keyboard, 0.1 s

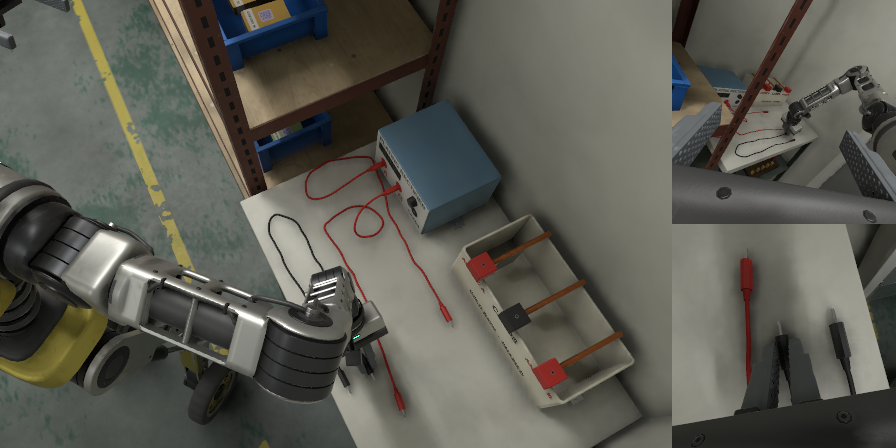R 42 1010 143, 29 85 -44, -89 7 -45, 11. L -466 632 598, 92 7 -38, -34 -32 -89, 110. Base. Camera 1027, -1 92 38, 100 1 0

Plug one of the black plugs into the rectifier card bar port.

R> d1 r11 w5 q1 x11
